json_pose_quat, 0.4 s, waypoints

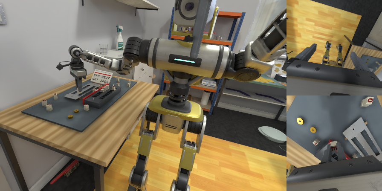R 40 -556 114, 0 0 -100, -50 -87 0, 17. L 458 83 463, 0 0 -100, 0 -100 0, 110. Base. Camera 698 18 491, -87 -24 -43, -31 95 9
{"right": {"position": [0.040, -0.556, 0.114], "rotation": [0.001, 0.967, -0.256, 0.001], "gripper": 0.017}, "left": {"position": [0.458, 0.083, 0.463], "rotation": [0.000, 1.000, 0.000, -0.001], "gripper": 0.110}, "base": [0.000, 0.000, 0.000]}

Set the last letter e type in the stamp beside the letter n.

{"right": {"position": [-0.012, -0.527, 0.114], "rotation": [0.001, 0.817, -0.577, 0.000], "gripper": 0.013}, "left": {"position": [0.458, 0.084, 0.464]}}
